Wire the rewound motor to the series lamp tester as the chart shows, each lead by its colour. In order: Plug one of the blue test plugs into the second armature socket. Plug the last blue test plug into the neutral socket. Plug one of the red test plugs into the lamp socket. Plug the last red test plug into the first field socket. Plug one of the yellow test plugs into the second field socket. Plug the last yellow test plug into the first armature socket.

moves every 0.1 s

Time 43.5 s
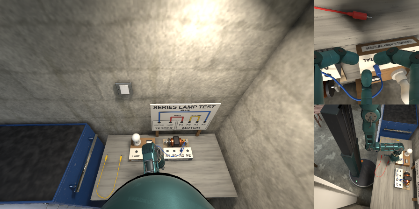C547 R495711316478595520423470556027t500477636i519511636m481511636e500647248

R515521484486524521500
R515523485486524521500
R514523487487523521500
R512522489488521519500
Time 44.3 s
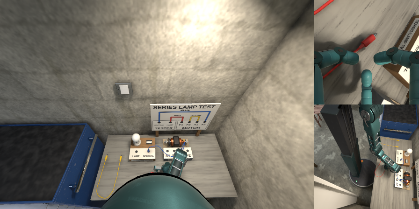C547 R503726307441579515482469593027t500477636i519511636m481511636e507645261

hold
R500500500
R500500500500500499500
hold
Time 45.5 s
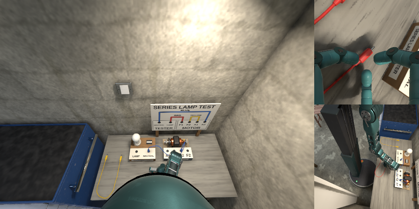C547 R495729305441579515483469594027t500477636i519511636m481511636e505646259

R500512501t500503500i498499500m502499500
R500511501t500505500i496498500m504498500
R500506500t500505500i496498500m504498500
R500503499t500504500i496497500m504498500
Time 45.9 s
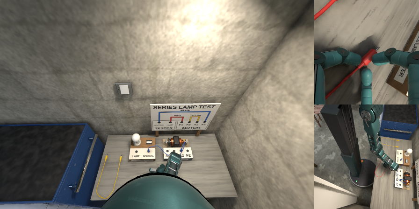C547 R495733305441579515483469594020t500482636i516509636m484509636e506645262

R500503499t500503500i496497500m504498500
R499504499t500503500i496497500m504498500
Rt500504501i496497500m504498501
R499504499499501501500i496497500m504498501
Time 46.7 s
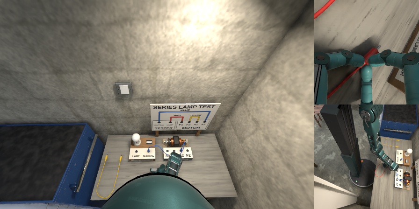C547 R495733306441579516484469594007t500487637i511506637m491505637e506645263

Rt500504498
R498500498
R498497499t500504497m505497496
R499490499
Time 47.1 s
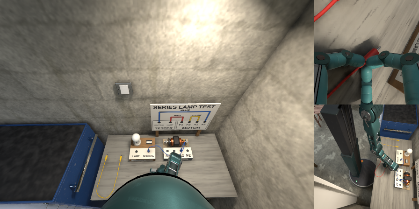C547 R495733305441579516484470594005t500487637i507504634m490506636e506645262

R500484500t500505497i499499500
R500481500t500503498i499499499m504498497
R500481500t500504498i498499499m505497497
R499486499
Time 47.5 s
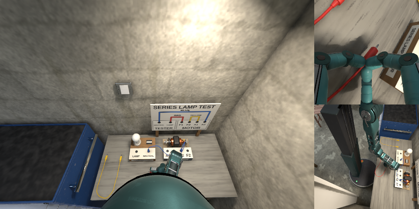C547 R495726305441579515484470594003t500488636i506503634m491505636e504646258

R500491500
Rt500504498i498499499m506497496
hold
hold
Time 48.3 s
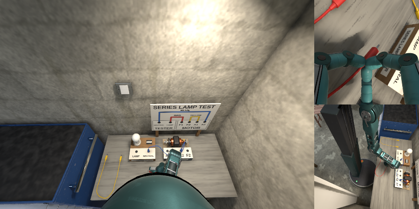C547 R494723306443580515480468593002t500489636i505503634m491505636e503646255

R487493506508488486500
R482490508511485483500
R480488509512483481500
R479487509512482480500t500505497i496498498m507496495
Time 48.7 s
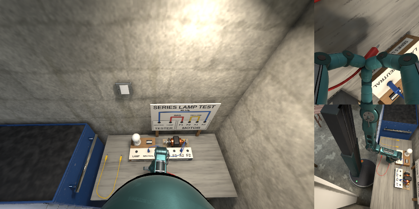C547 R488719309460590517453465581002t500489636i505503634m491505636e500647249

R479487509512482480500t500506496m508495494
R479487511512482481500i495497497
R479487512513482481500m509495494
R479487514513482481500
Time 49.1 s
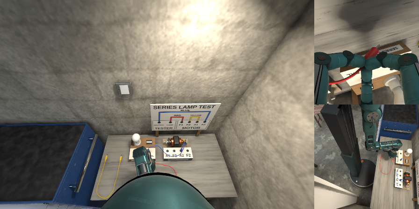C547 R479714314483595526424471559002t500489636i505503634m491505637e499647248

R479487515512481481500
R479487516512481481500
R479489516512482480500
R479490517512482480500
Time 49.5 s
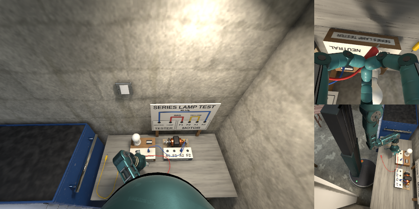C547 R471708321501592540406488531002t500489637i505503634m491505637e495647252

R480492518512482480500
R480494518512482480500
R481497518512482481500
R483500517511483483500
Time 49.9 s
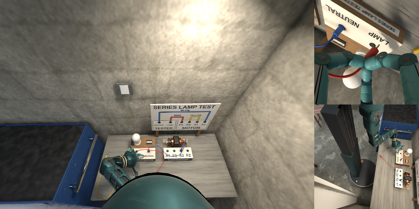C547 R463705329514581557401514505002t500489637i505503634m491505637e487645256

R486503515509486485500
R490506512506490489500
R494508508504494494500t500505497i497499499m507496495
R498507504502497497500
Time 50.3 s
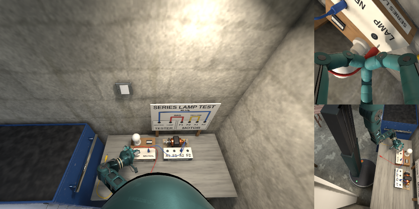C547 R459707335517572567405531492002t500489637i505503634m491505637e481644259

R499506502
hold
hold
hold
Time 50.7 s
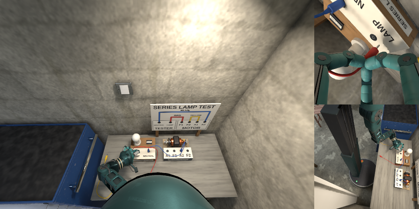C547 R458709335517571568406532491002t500489637i505503634m491505637e480643260

R504501503
R508502507
R510505509501500500500
R509507509
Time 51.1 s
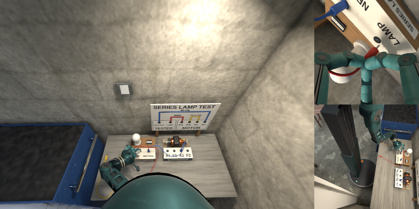C547 R461710338518571568406532491002t500489637i505503634m491505637e480643261

R505506506
R501504503
R499504501
R499503500
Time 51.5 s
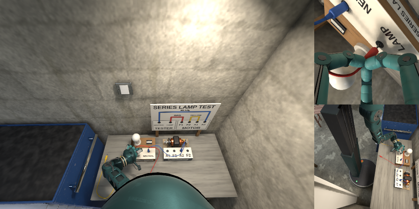C547 R462712340517571569405532491002t500489637i505503634m491505637e479643263

R500503500500500499500
R501504500
hold
hold
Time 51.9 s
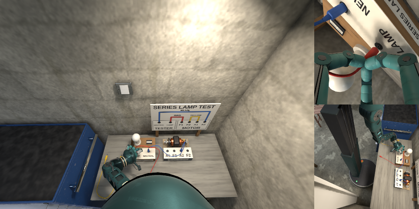C547 R462713340518570569406532492002t500489637i505503634m491505637e478642264

Rt500506496i496498497m508495494
Rt500507496i495497497
R500501499499500500500t500508494i493496495m511494491
R500503499496500501500t500512491i489494491m515491487
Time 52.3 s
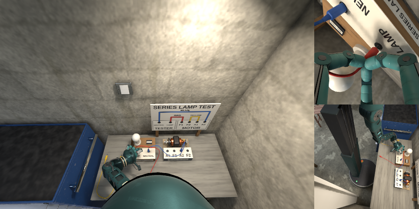C547 R462713339518571568406532491001t500489637i505503634m491505637e478642263

R500504500493500502500i488493490m516491486
R500506500491500502500
R500506499490500502500m517490486
R500507498490499503500
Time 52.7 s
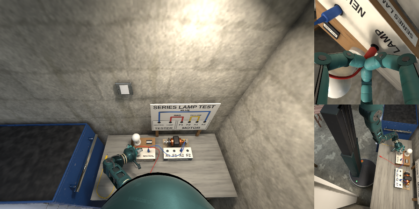C547 R462714339515579559405528488001t500489637i504502634m490506637e479642264

R501509498490500503500
R502510498493500501500
R501510499
R500510499
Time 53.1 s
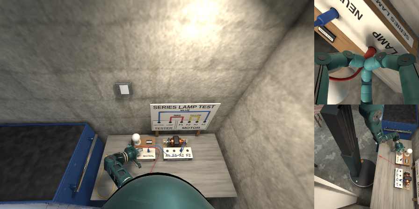C547 R462716339514583554404525486001t500489637i504502633m490506637e479642266

hold
R501504499
R501498499m517490486
R500498500t500507494i495497495m511494490
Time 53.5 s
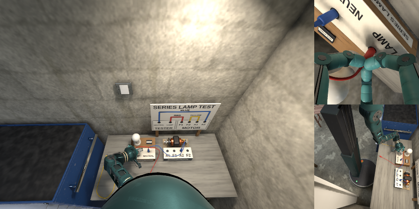C547 R462715339514584553404525485001t500489637i504502634m490506638e480642264

Rt500497497i506504500m500500496
Rt500490500i514508503m492505499
R501498499t500489502i514508503m490506500
Rt500492501
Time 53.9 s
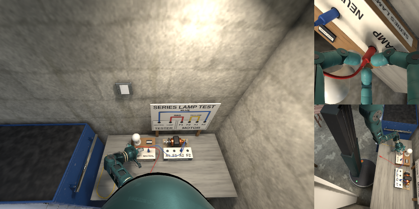C547 R462715339514584553404525485022t500479637i516509636m483510636e480643265

Rt500497500
Rm499501500
hold
R500497498
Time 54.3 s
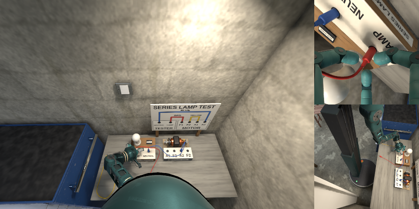C547 R462715339514584553404525486027t500477637i519511636m481511636e480643264

R499493495
R498488491
R497483488498500501500
R498480481494500502500
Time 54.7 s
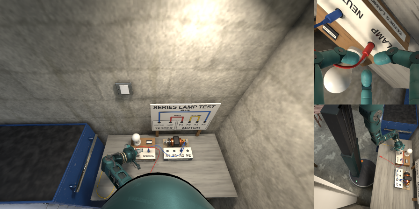C547 R461709334513585551404524485027t500477637i519511636m481511636e483644261

R499480476489501502500
R503487472483502504500
R507496469477502506500
R512507467472502507500
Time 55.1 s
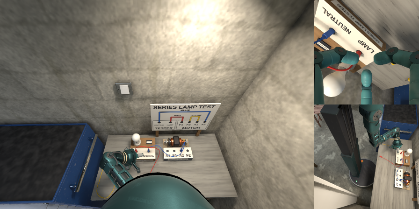C547 R463705321507596526402512482027t500477637i519511636m481511636e488645257

R515516467469502508500
R518523468468502509500
R521526468468502510500
R523528468469502510500
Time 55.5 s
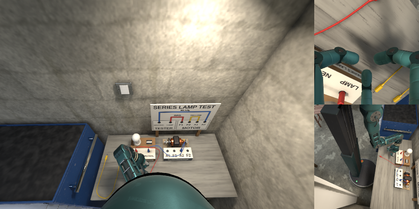C547 R470715306493598480402490485027t500477637i519511636m481511636e491645259

R523528469471502511500
R520525472474502510500
R518521475478501509500
R513515482485501506500
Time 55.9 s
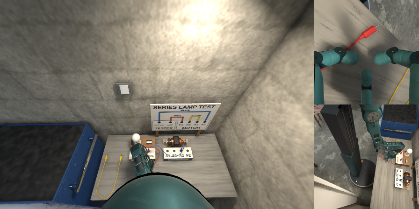C547 R478725293479582447404471494027t500477637i519511636m481511636e493644265

R508509489491501504500
R504504495496500502500
R502501498499500500500
hold
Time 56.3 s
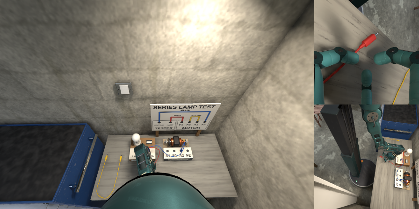C547 R479726291476579443405468496027t500477637i519511636m481511636e493644268

hold
R500500495
R500501489500501499500
R501503482500502499500
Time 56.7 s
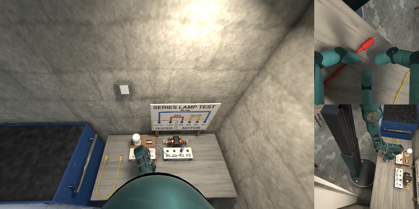C547 R479727288477579443405469497027t500477637i519511636m481511636e494644265

R502504480500503500500
R501506484
R500507492500501500500
R500510498
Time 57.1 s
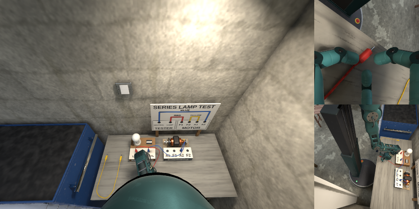C547 R480729283475579444405470499027t500477637i519511636m481511636e495646260

R500512500t500504500i498499500m502499500
R500510501t500506500i496498500m504498500
R500507500i496498500m504498500
R500504500t500504500i496498500m504498500
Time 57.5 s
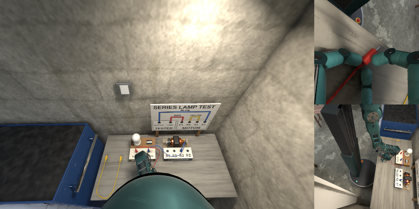C547 R480733283475579444405469499018t500483637i515509636m484509636e494645263

Rt500504500i496498500m504498500
R501503499t500504500i496498500
Rt500504500i496498500m504498501
R501503498t500504500i496497500m503498501
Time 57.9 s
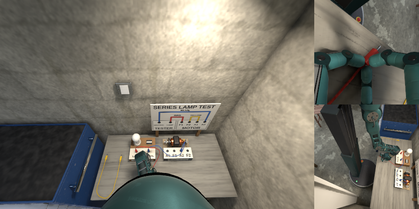C547 R479733283475579445405469499009t500488637i511506637m489507636e494645263

R501503498t500505500i496497500m504498501
Rt500501499i499499499m501500499
Rt500503497i496497497m504498497
Rt500503496i495497496m504498496
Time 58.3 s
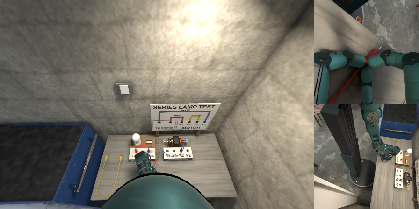C547 R479733283475579445405469499007t500489637i510506636m489506636e494645263

hold
R501500497t500504497m505497496
R501496497
R500490498t500505496m507496495
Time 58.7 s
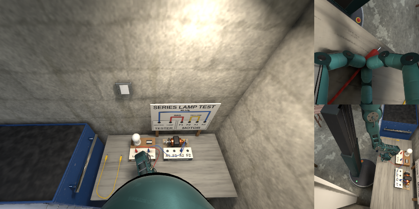C547 R480732282475579444405469499004t500489636i507504634m489506636e495645262

R500484500i498499500
R500481500t500504498i498499499m505497497
R500481500
R500486499
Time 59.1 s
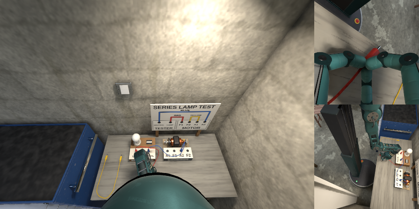C547 R480725283475579444405470499002t500490636i506503633m490506636e496646258

R500491500
hold
R500499500
hold
hold
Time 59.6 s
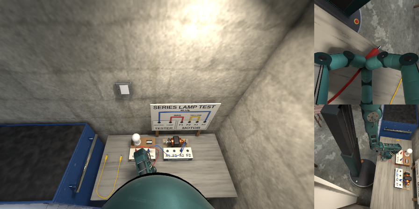C547 R480723282475579444405470499002t500490636i506503633m490506636e496646257

R503499504503500499500
R508497509507499497500
R515494516512499495500
R520491522518498493500
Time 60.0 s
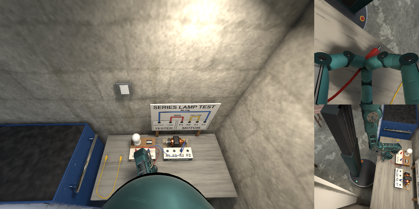C547 R483722286479585452404474496002t500490636i506503633m490506636e497646254

R526489527523498491500
R529487531526497490500t500505497i497498499m506496496
R531486532527497489500i496498498m507496495
R531486532527497489500t500506496m508496494
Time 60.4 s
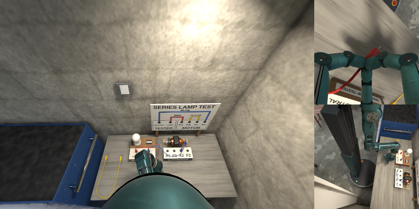C547 R495717300493599484401491485002t500490636i506503634m490506636e500647244

R531486532527497490500i496498497
R531485532528497490500
R531485531527497490500
R530485531527497490500
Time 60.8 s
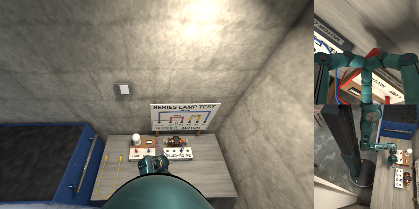C547 R509711314508597522402512482002t500490636i505503633m490506636e502646234

R531487532527497491500
R532489532526496492500
R530494531523496492500
R527499528521496493500
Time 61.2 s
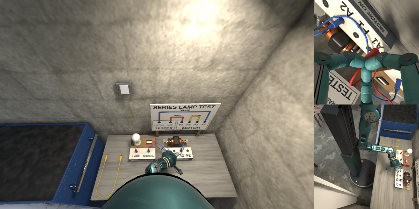C547 R523705328517581555406530484002t500490636i505503633m490506636e501645230

R520505523516497495500
R513509516510498497500
R506508509505499499500
R502507503502499500500t500504497i498499499m506497496
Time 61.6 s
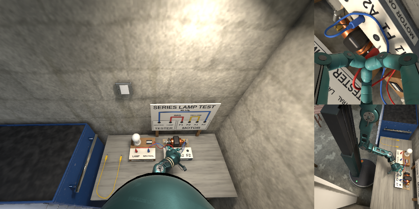C547 R529708336518571569408537486002t500490636i505503633m490506636e499646234

hold
hold
hold
R504501504501501500500
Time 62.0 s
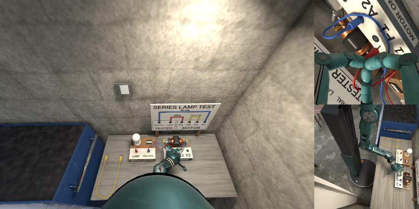C547 R529708336518570569408537486002t500490636i505503633m490506636e499646234

R507503508501502501500
R508505510502502501500
R507508508
R504507506
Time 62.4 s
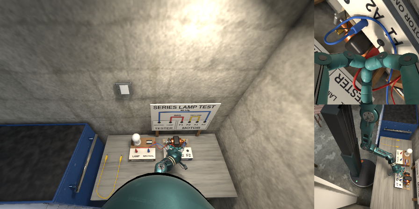C547 R532711339519569570408537489002t500490636i505503633m490506636e499647239

R502505503
R500503501
R500503500
R499503500
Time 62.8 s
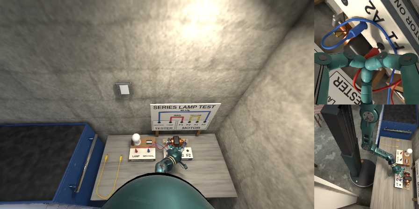C547 R533712340519569570408537489002t500490636i505503633m490506636e499647241

R500504500
hold
hold
Rt500505497i497498499m507496495
Rt500506496i496498498
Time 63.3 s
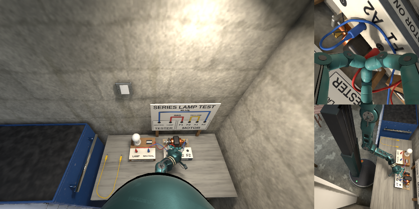C547 R533713340519568570408537489002t500490636i505503633m490506636e499647241

R500502500499501501500t500508495i494497496m510494493
R500503500496501502500t500511492i490494492m514492488
R500504499493500502500t500512491i489494491m515491487
R500506499490500502500
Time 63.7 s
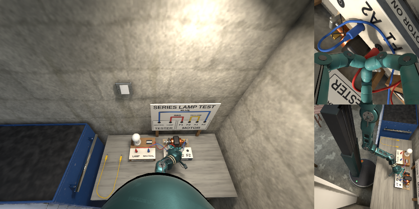C547 R533714340518572567407534488001t500490636i505503633m490506636e499647242

R500506499489500502500
R500507498489500503500
R500509497489500503500
R500510497492500502500
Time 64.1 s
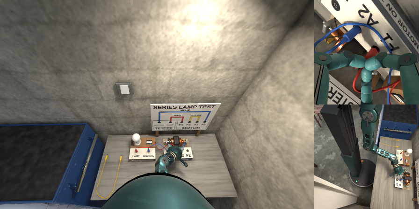C547 R533715340515581556406529484001t500490636i505503633m490506636e500647245

R500511498
R500510498
hold
R500504498
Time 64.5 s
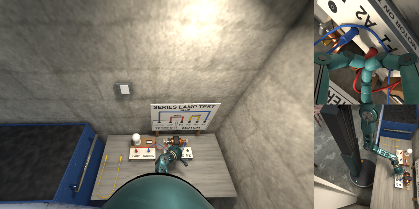C547 R533716341515582555406528483001t500490636i505503633m490506636e500647247

R500498499t500512492
Rt500507494i495497495m510494491
Rt500496499i506503501m499500497
Rt500489501i513508503m492505499
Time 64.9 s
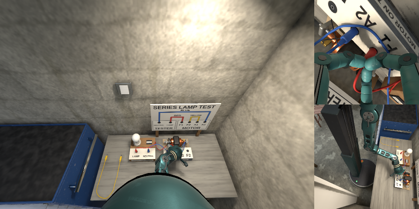C547 R532716339514583553405527483002t500489636i505503633m490506636e500647245

Rt500488502i514508504m490506501
Rt500492501m490506502
Rm495503501
R500500501t500500499
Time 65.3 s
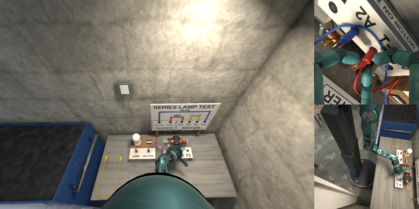C547 R532715340514583553405527483028t500478637i519511637m480511636e500647245

hold
R500498499
R499495497
R498490493
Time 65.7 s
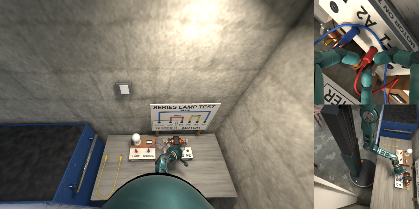C547 R532714339514583553405528483028t500478636i519511637m480512636e500647244

R496484489500500501500
R492481485501503503500m501500500
R486480481503507507500
R479483480504511512500
